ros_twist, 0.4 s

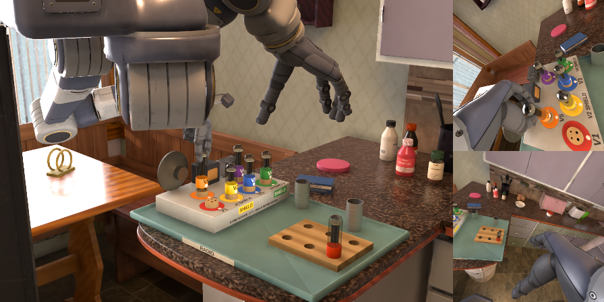R 324 -124 413, 2 26 -96, 100 -4 2, 96, tips 15 -12 123, 21 106 124, 4 106 125, -13 107 122, -28 104 102. L 418 448 169, 0 2 -100, -62 -78 -1, 23, tips 16 -28 124, 24 -66 125, 6 -66 125, -10 -42 56, -22 -42 51. Base. Camera -134 -797 603, 43 85 -30, 89 -45 0

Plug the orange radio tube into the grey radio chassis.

right_twist: {linear: {x: 0.000, y: 0.000, z: 0.000}, angular: {x: 0.00, y: 0.00, z: 0.00}}
right_gripper: {position: 0.096}
right_thumb: {thumb_x: 0.000, thumb_y: 0.000, thumb_z: 0.000}
right_index: {index_x: 0.000, index_y: 0.000, index_z: 0.000}
right_middle: {middle_x: 0.000, middle_y: 0.000, middle_z: 0.000}
right_ring: {ring_x: 0.000, ring_y: 0.000, ring_z: 0.000}
right_little: {little_x: 0.000, little_y: 0.000, little_z: 0.000}
left_twist: {linear: {x: -0.001, y: 0.000, z: -0.003}, angular: {x: 0.00, y: 0.00, z: 0.00}}
left_gripper: {position: 0.008}
left_thumb: {thumb_x: 0.000, thumb_y: 0.000, thumb_z: 0.000}
left_index: {index_x: 0.000, index_y: 0.000, index_z: 0.000}
left_middle: {middle_x: 0.000, middle_y: 0.000, middle_z: 0.000}
left_ring: {ring_x: 0.000, ring_y: 0.000, ring_z: 0.000}
left_little: {little_x: 0.000, little_y: 0.000, little_z: 0.000}
cmd_vel: {linear: {x: 0.000, y: 0.000}, angular: {z: 0.000}}
